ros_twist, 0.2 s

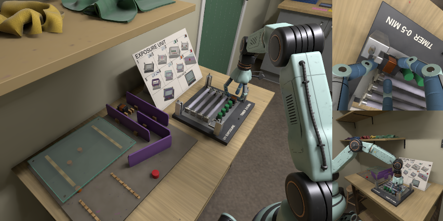R 338 -462 68, 2 4 -100, 2 100 4, 42, tips 0 -28 146, 26 14 147, -26 15 146. Base. Camera 116 413 690, 44 -61 -66, -80 -60 2

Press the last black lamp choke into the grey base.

twist: {linear: {x: 0.006, y: 0.011, z: 0.122}, angular: {x: -0.01, y: -0.05, z: -0.46}}
gripper: {position: 0.043}
thumb: {thumb_x: 0.000, thumb_y: -0.005, thumb_z: 0.000}
index: {index_x: 0.000, index_y: 0.000, index_z: 0.000}
middle: {middle_x: 0.000, middle_y: 0.000, middle_z: 0.000}
cmd_vel: {linear: {x: 0.000, y: 0.000}, angular: {z: 0.00}}
